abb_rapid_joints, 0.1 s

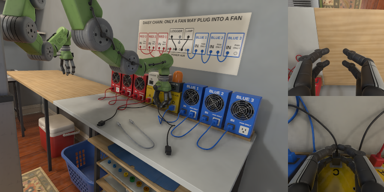R joints -1 24 25 49 143 113 50, 630 -182 50, 9 1 -100, -8 100 0, 0, tips 18 -5 148, 18 10 147, -18 17 146, -18 -16 145. L joints 44 -26 75 68 124 148 -12, 370 453 156, 9 1 -100, 0 100 1, 34, tips 18 25 147, 18 -25 147, -18 -25 147, -18 25 146. Torso joints 765. Base. Camera -168 -702 344, 74 62 -26, 65 -75 9
T_ROB_R: MoveAbsJ [-1.4,23.6,24.8,49.1,143.4,112.7,50.1], vmax, fine, tool0;
T_ROB_R: g_MoveTo 0.0;
T_ROB_R: Set_thumb [18.3,-5.1,147.6];
T_ROB_R: Set_index [18.4,10.3,146.6];
T_ROB_R: Set_middle [-18.4,17.1,145.6];
T_ROB_R: Set_ring [-18.4,-16.2,145.2];
T_ROB_L: MoveAbsJ [43.8,-26.1,75.1,67.7,123.7,147.7,-12.1], vmax, fine, tool0;
T_ROB_L: g_MoveTo 34.0;
T_ROB_L: Set_thumb [18.3,24.8,146.7];
T_ROB_L: Set_index [18.4,-25.1,146.6];
T_ROB_L: Set_middle [-18.4,-25.0,146.5];
T_ROB_L: Set_ring [-18.4,25.3,146.4];
Set_torso [765.1];
Set_base [0.0,0.0,0.0];

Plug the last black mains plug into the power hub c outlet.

T_ROB_R: MoveAbsJ [-1.4,23.4,24.9,49.3,143.3,112.8,50.1], vmax, fine, tool0;
T_ROB_R: Set_thumb [18.3,3.9,138.6];
T_ROB_R: Set_index [18.4,-7.7,134.6];
T_ROB_R: Set_middle [-18.4,-2.4,136.1];
T_ROB_R: Set_ring [-18.4,1.8,136.2];
T_ROB_L: MoveAbsJ [43.8,-26.2,75.1,67.8,123.7,147.7,-12.1], vmax, fine, tool0;
T_ROB_L: g_MoveTo 33.7;
T_ROB_L: Set_thumb [18.2,24.8,146.7];
T_ROB_L: Set_index [18.4,-24.7,146.7];
T_ROB_L: Set_middle [-18.4,-25.6,146.7];
T_ROB_L: Set_ring [-18.4,26.1,146.3];
